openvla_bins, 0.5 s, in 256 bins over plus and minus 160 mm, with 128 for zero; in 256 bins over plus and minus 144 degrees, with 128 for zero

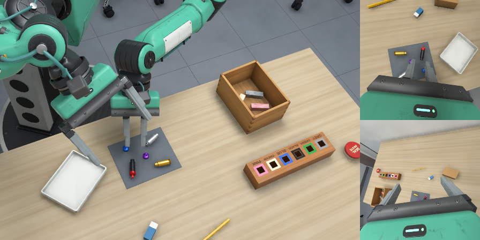R -107 28 768, 50 73 47, -71 65 -25, 110. L -108 50 1047, -4 92 40, -99 1 -12, 26. Camera 976, 9 -54 -84

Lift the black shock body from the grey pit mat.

128 128 128 128 128 128 255 122 157 141 128 128 128 61
